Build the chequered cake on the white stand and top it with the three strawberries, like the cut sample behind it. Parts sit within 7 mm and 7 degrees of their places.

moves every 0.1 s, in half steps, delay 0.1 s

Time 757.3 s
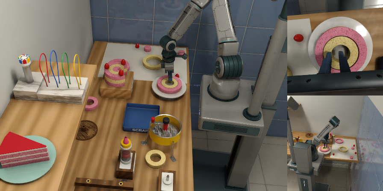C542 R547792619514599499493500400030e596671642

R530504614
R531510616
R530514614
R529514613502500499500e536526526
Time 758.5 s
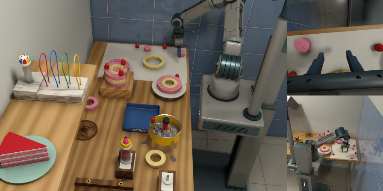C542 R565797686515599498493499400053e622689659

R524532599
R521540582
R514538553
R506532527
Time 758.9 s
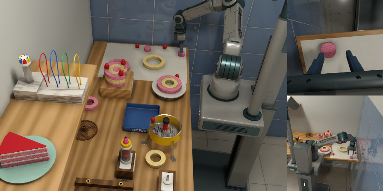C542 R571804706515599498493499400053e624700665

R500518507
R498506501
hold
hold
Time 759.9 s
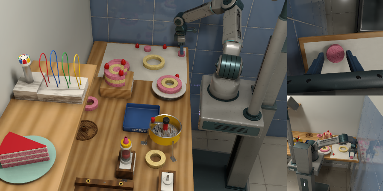C542 R572809709515599499493500400053e624704667

R502512499
R502510499
R500506500e493498500
hold
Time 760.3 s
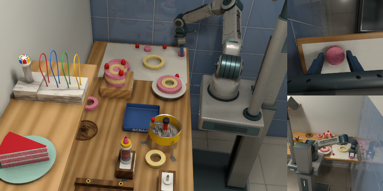C542 R572811709515599499493500400053e624705668

hold
hold
R500500500500500500492
hold
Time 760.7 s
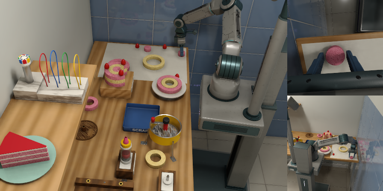C542 R572812709515599499493500400053e623705668

hold
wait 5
R499486491
R496472479
R487460451
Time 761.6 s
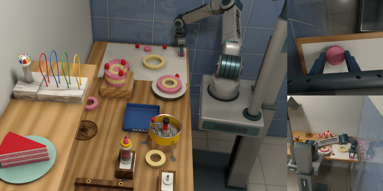C542 R572811709515599499493500400045e623704667

R477456422
R473458401
R470460393
R472464392
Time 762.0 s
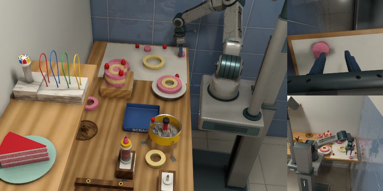C542 R568803695515599499493500400045e623694662

R471466390
R471468390
R469466391e473448463
R469466391
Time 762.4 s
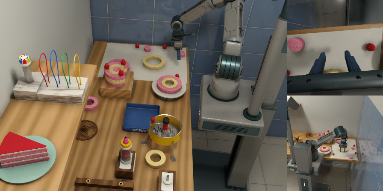C542 R562796673515599499493500400045e620684655

R469466391
R472468392
R472466392
R471468390
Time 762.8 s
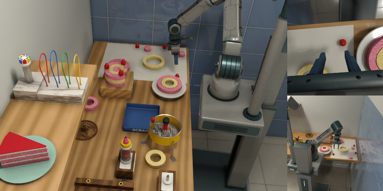C542 R556789651515599499493500400045e614674647

R468470389
R469478391
R470488393
R475514404
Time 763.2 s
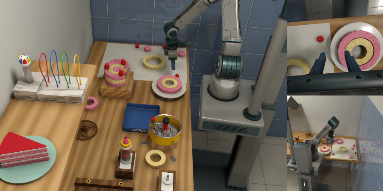C542 R550783629515599500493501400045e607667639

R478538423
R488544456
R495536482
R501520497
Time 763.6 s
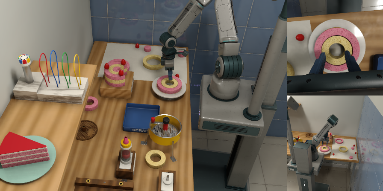C542 R545788614515599499493500400045e594668638

R500508500
hold
hold
hold
R502484506500500500508
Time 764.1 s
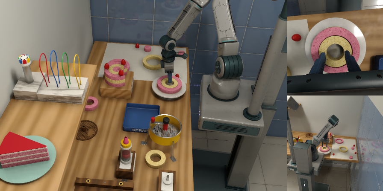C542 R545791613515599499493500400045e592669639

R505468518
R515466552
R523476586e563494504
R529496610
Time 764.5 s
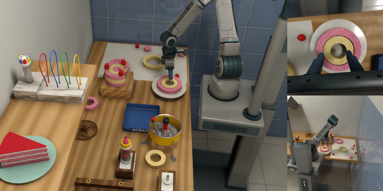C542 R547786617515599499493500400053e598667638

R531512616
R533524615
R531526616
R530528614
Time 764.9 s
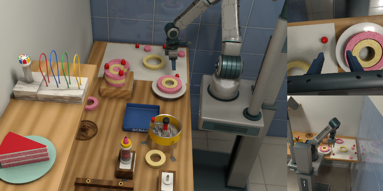C542 R553787640515599498493499400053e610671644

R530528614
R530530614
R530528614
R530528614
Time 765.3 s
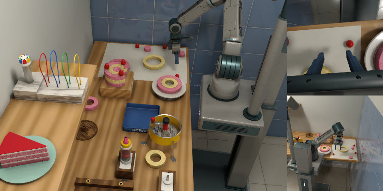C542 R559793663515599498493499400053e617679652

R530528614e518544531
R530530614
R530530614
R529530610
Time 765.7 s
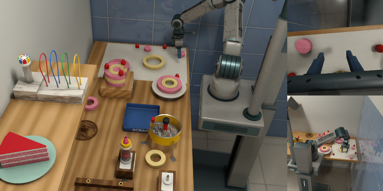C542 R565799686515599498493499400053e622689659

R526532602
R520532578
R512528552
R505516523
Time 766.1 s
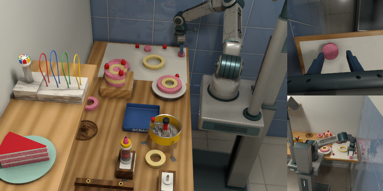C542 R571806706515599498493499400053e624701665

R500506507
hold
hold
hold
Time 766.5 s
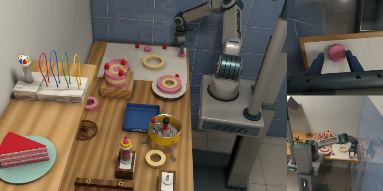C542 R572808709515599499493500400053e623703667

R501500497
R499504496
R498508494
R497510492
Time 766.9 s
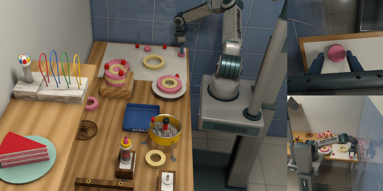C542 R572808709515599499493500400053e623703667

R498510494
R501512497
R502512499
R503510501
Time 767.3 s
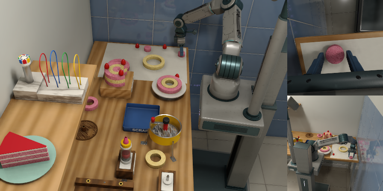C542 R572811708515599499493500400053e623704667

R500506500
R500502500
hold
R500498500500502500490
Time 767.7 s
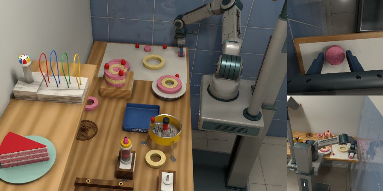C542 R572812708515599499493500400053e623705667

hold
R500500500500500500500
R500500500500500500497
hold
R500500500500500500500
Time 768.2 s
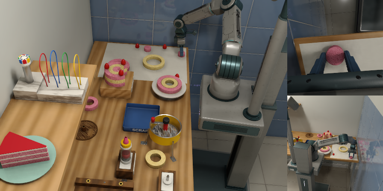C542 R572812708515599499493500400043e623705667

hold
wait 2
R500500500500500500503
hold
hold
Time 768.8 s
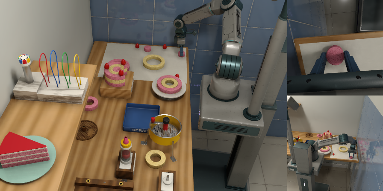C542 R572812708515599499493500400045e623705667

hold
hold
R500500500500500500505
hold
hold
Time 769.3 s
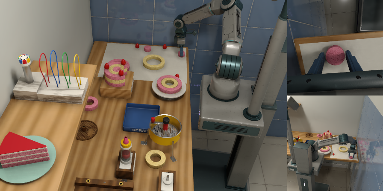C542 R572812708515599499493500400050e623705667

hold
R499500498500500500493
hold
R500500500500500500497
hold
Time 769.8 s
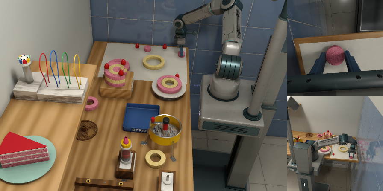C542 R572812708515599499492500400044e623705667

hold
hold
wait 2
R497486492
R494472480
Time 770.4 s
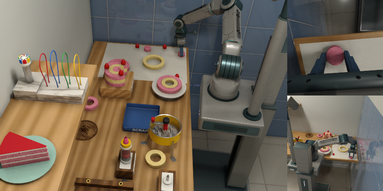C542 R572812708515599499492500400042e623705667

R487460451
R480458422e495440470
R474458402
R471460394
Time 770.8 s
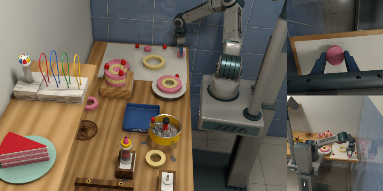C542 R569805699515599499492500400042e623697664

R472464392
R470466393
R469466391
R469466391
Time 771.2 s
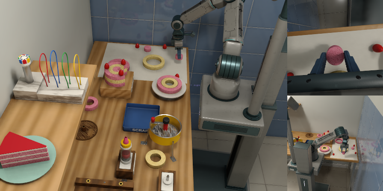C542 R564798678515599499492500400042e620685656

R472466392
R472466392e470454458
R470466393
R469466391
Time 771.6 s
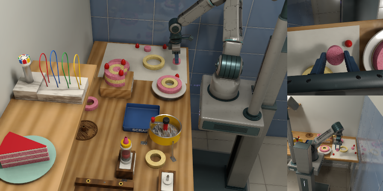C542 R558791656515599499492500400042e615676649

R470468393
R472470392
R469478391
R470490393
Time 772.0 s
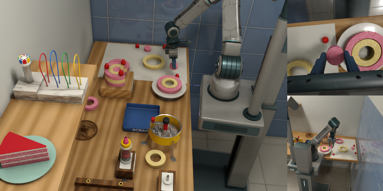C542 R551784635515599499492500400042e609668640

R473514408
R479538425
R488544456
R495536482
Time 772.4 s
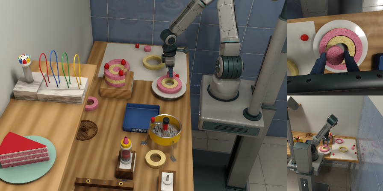C542 R546786616515599499492500400042e597667637

R501518497
hold
R498500501
hold
hold
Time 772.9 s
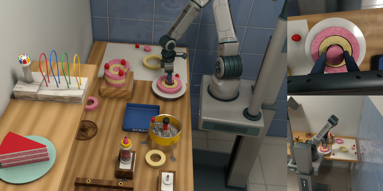C542 R545791613515599499492500400042e592669638

hold
R500500500
R500504500
R500510500
R500512500
R502512499
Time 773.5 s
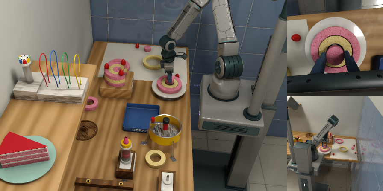C542 R545792613515599499492500400042e592670639

R502512499
R500512500
R500512500
R500512500
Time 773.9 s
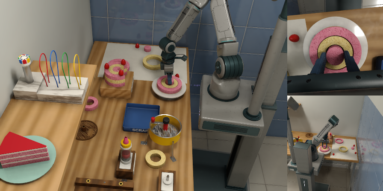C542 R545794613515599499492500400042e590671640

R500512500
R500508500
R500504500500500500510
hold
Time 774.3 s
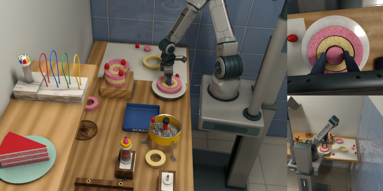C542 R545797613515599499492500400042e588672640

hold
hold
R500484500
R499466506500500500515
R491446527
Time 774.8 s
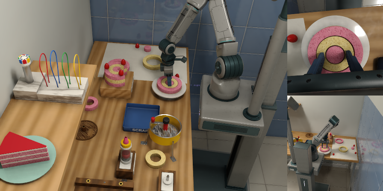C542 R545796613515599499492500400052e589672640

R485442553
R476464580499500503500
R471496598e518522531
R469522606
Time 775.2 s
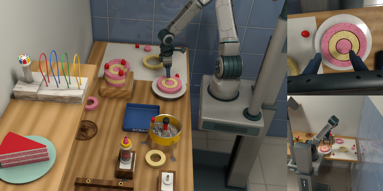C542 R543786622514599499493500400067e598669640

R467532606501500502500
R468536605502500503500
R468536605
R468536605502500503500
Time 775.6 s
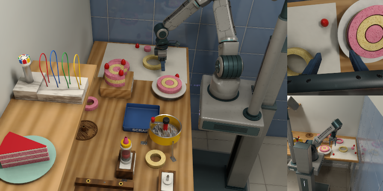C542 R536791644513599499492499400067e597678650

R468536605
R468536605
R469538602501500502500
R471538594
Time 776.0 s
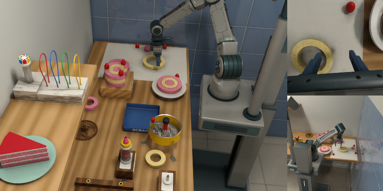C542 R530799665512599499492500400067e596690659

R477538582502500503500
R483532554
R491526530
R496514512
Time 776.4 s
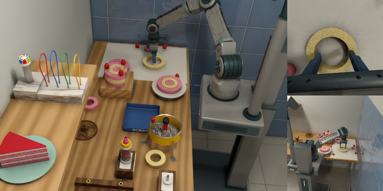C542 R526806681510599499493500400067e593702665

R498504504500500500500
hold
hold
hold
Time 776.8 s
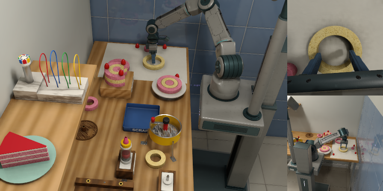C542 R525808683510599499493500400067e592704665

R500502500
R498506501
R498510501
R499512498
R499512498
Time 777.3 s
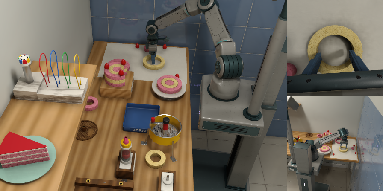C542 R525809683510599499493500400067e592704666

R502512499
R501514502
R502514499
R500512500
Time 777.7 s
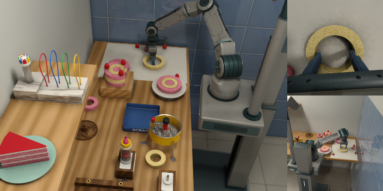C542 R525811683510599499493500400067e591706666

R500510500e494500499
hold
R500502500500500500509
hold
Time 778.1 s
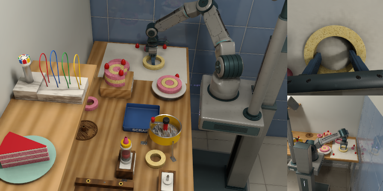C542 R525814683510599499493500400067e590706666

hold
hold
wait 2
R500482500
R501460497
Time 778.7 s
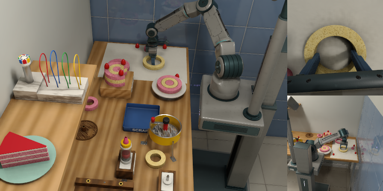C542 R525814683510599499493500400075e590706666

R504428488
R509406473
R515402450
R523418425
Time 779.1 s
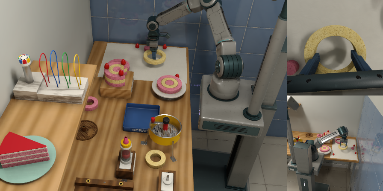C542 R526799679510600499493500400075e594698663

R529446402
R531470391e518436455
R534486384e511442455
R533490383
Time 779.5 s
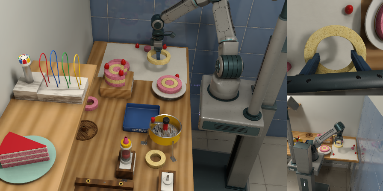C542 R532789660510600500493500400075e599684655

R535492382
R535492382
R535494382
R534496384
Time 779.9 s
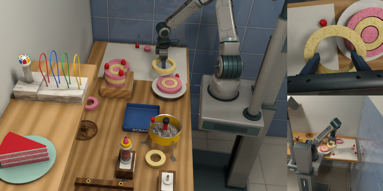C542 R539787636510600500493500400075e600674645

R531508391
R527522406
R516530437
R508530468
